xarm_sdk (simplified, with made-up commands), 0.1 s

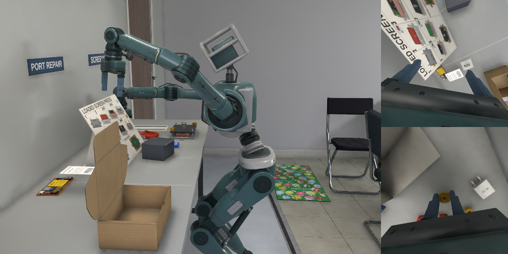R 601 -79 55, 1 0 -100, 90 -44 1, 26. L 493 375 332, 12 -2 -99, -72 69 -10, 110. Base. Camera 58 1689 504, 9 -97 -23, -100 -9 -1
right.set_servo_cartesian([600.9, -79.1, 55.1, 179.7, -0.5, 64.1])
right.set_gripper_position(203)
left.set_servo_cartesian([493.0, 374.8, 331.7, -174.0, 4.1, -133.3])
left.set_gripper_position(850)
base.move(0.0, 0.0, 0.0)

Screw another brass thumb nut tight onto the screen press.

right.set_servo_cartesian([593.8, -94.8, 105.5, 179.7, -0.4, 64.1])
right.set_gripper_position(134)
left.set_servo_cartesian([492.8, 374.8, 331.8, -174.0, 4.1, -133.3])
base.move(-0.1, 0.0, 0.0)
